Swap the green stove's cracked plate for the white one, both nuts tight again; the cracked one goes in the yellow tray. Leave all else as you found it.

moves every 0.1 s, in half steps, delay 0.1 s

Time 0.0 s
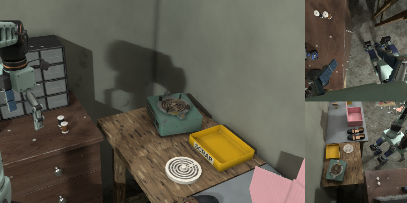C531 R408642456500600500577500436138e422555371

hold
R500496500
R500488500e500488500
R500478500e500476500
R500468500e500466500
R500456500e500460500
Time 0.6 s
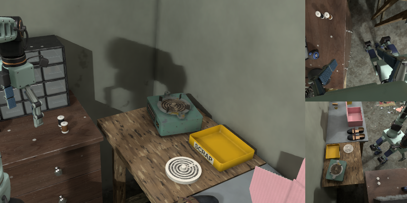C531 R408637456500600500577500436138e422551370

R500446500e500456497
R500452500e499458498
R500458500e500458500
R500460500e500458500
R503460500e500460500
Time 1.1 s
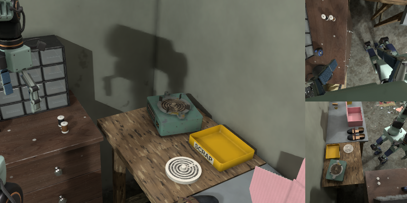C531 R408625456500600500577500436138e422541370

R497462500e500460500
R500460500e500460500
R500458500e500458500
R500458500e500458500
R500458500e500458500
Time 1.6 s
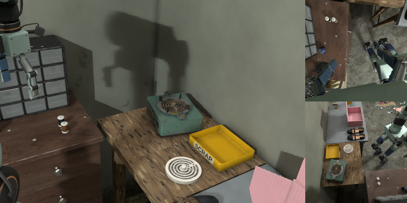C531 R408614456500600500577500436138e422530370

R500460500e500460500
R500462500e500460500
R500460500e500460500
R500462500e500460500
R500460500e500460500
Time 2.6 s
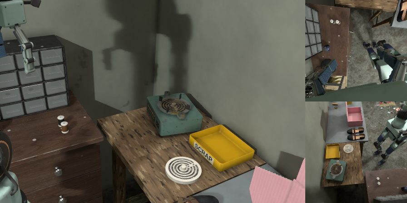C531 R408595456500600500577500436138e422507371

hold
hold
hold
hold
B504502500
B514507500
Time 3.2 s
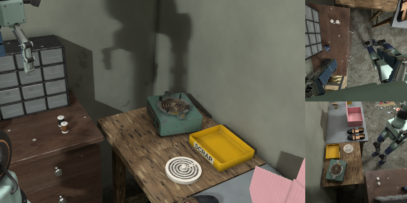C531 R408594456500600500577500436138e422508371

B526513500
B538519499
B546523499
B552526499
R501500502 B555527500
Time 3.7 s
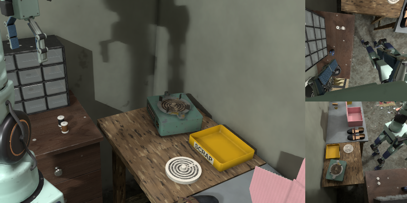C531 R414595479500600500577500436138e427508394

B554527500
B551526499
B544522499
B535517499
B524512500
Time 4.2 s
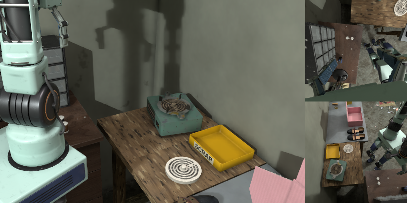C531 R421595508500600500577500436138e434508422

B511506500
hold
hold
hold
hold
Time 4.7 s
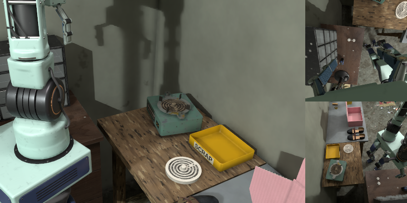C531 R422594510500600500577500436138e435508425

hold
hold
R514508502500502500491
R530518503500508500483
R551530505500526500500
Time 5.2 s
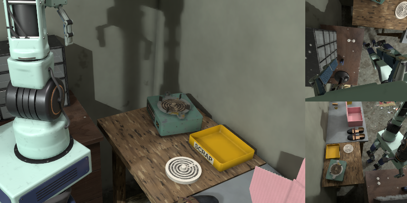C531 R425596511500600500575500434127e435508425

R568538507500544500486
R586548508500562500500
R599558509500574500488
R602558509500576500500
R604560509500580500489
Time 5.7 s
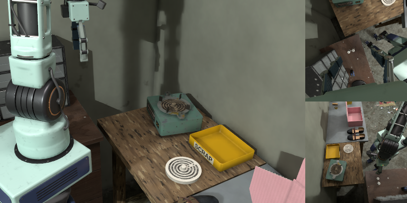C531 R449610513499600500525500403104e439509432

R603558511500578497500
R603558511500578497489
R603560511502578499500
R604560509502578499488
R604560509500580497500
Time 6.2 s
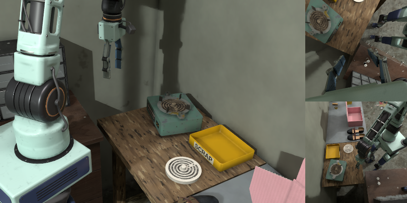C531 R474625515499600500459499409085e446512442

R604558512500578497489
R602558513502578499500
R603558511502578499489
R603558511500578497500
R601558512500576497489
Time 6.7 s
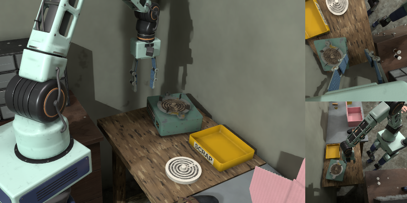C531 R506643518500600499405499469061e460524461

R601560512502576499500
R600558510502576499490
R592552509502570499500
R580546510502560499500
R564536509500544497500
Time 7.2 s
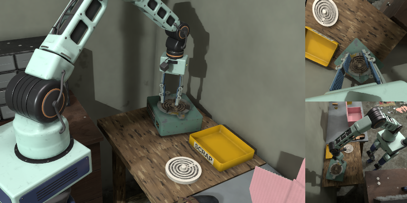C531 R529657520499600499405499530045e471538473

R550528507500528497500
R535520506502514499500
R522512503
R510506503502500499500
hold
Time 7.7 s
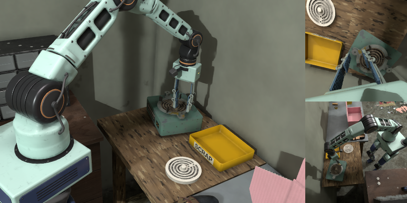C531 R540663521499600500412500548045e479549477

hold
hold
hold
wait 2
R501506494500500500497
R502514489500500500494
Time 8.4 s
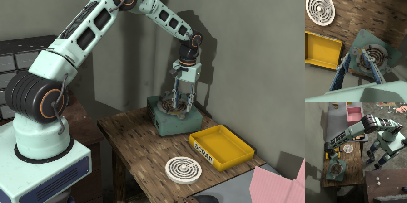C531 R540663521500600500412500547043e478549477

R501524492
R500530497
R500528500
R500518500
R500508500
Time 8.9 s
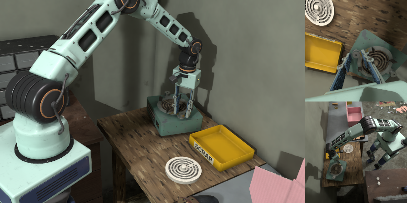C531 R540669520500600500412500547039e480551478

hold
hold
R500500500500500500461
hold
hold
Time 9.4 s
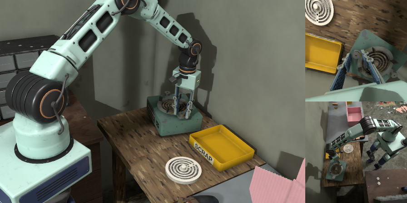C531 R540670520500600500412500547029e480552478

hold
hold
hold
hold
hold
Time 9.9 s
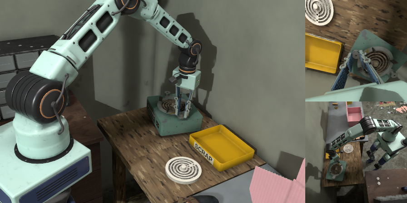C531 R540670520500600500412500547025e480552478

hold
hold
R500500497
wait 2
R500500497500452500500
R500500497502402499500
R500500497502386499500
R500500497500384500500
R502500499500382500500e530494470
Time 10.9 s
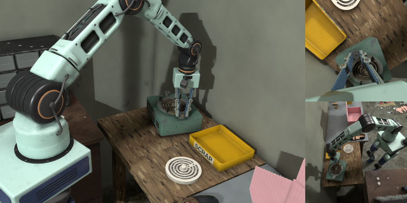C531 R540670520500600500402500482025e483550475

R503500498500382500500
R503500498500384500500
R503500498502386499500
R503498498503384500500
R503498498501382502500
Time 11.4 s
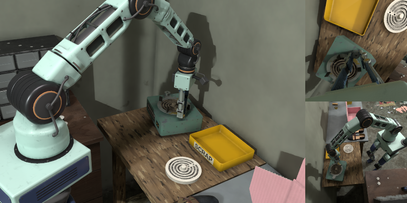C531 R540670520500600500482500402025e492549467

R503498500500384500500
R503498500502384499500
R503498500502384499500e530508467
R503498500503384500500
R503498500501386502500
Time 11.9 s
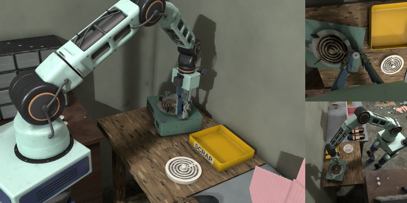C531 R540670520500600500579500439025e499551459

R503498500501386502500
R503498500503386500500
R501498502503386500500
R501498502501384502500
R501498502501386502500
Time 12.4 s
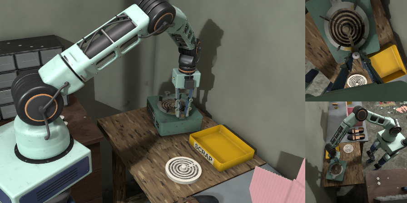C531 R540670520500600500590500543025e505555453

R501498502501386502500
R501498502501384502500
R500498500500386500500e524520475
R500498500500396500500
R500498500501436502500
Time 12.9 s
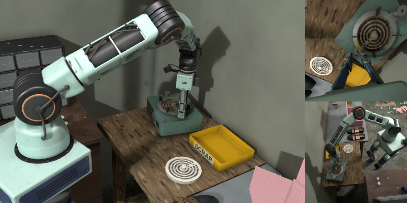C531 R540670520500600499507501600025e511560448

R500498500501478502500
hold
hold
R500498500500508500510
R500498500500522500500
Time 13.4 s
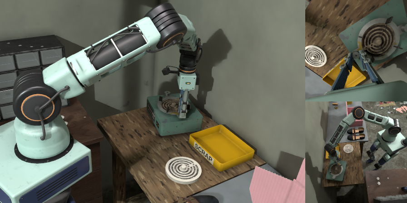C531 R540670520500600499499501600026e511560447

R500498500500560500500
R499502498500598500500
R497500500500614500500
R498500501500618500500
R500500500500620500500e480484520
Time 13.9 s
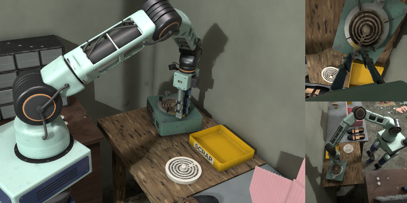C531 R540670520500600500567500574035e508557450

R500500500498616501500
R500500500500618500500
R500500500500620500500
R499500498498618501500
R500498500498618501500
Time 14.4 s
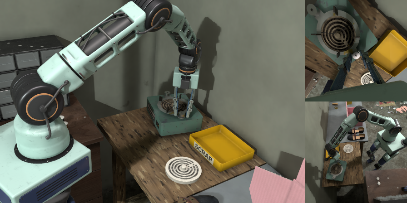C531 R540670520500600500592500461035e500552458

R500500500500616500500e480492523
R500500500499618498500
R502500499499618498500
R498500501500618500500
R500502500500618500500
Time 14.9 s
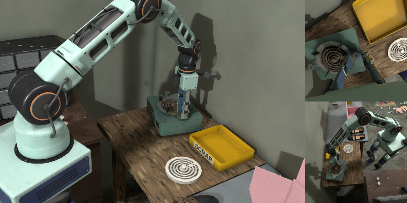C531 R540670520500600500506500400035e493549465

R500500500498618501500
R500500500500618500500e478500521
R500500500500620500500
R500500500500618500500
R500500500500618500500
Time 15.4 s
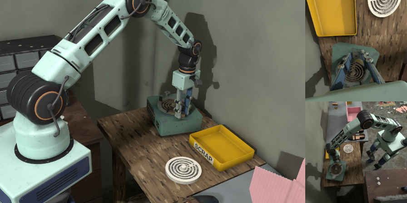C531 R540670520500600500413500451035e486550471

R500502500498620501500
R500500500498612501500
R500500500499592498500
R500500500499566498485
R500500500500538500500
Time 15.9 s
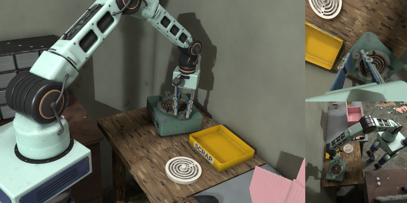C531 R540670520500600500407500536035e481551477

R500500500500508500500
R502500499500458500500
R502500499500408500500e525492476
R502500499500388500493
R502500499500384500504
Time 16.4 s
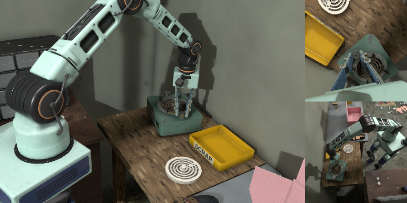C531 R540670520500600500400500492025e484550474

R502500499502386499500
R502500499503384500500
R502500499501384502500
R502500499500386500500
R502500499500384500500
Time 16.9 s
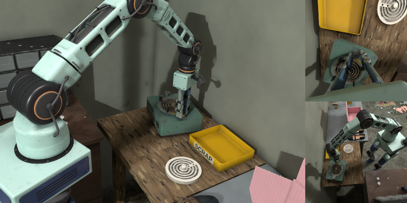C531 R540670520500600500461500408025e490549468

R502500499500384500500e530502467
R502500499500386500500
R502500499501386502500
R503498500501386502500
R503498500501386502500
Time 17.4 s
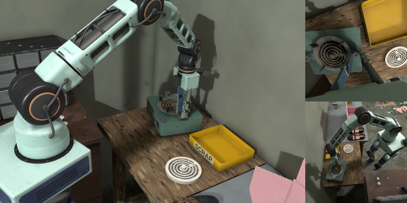C531 R540670520500600500555500416025e496550462

R503498500503384500500
R501498502503382500500
R501498502502384499500
R501498502500384500500
R501498502501386502500
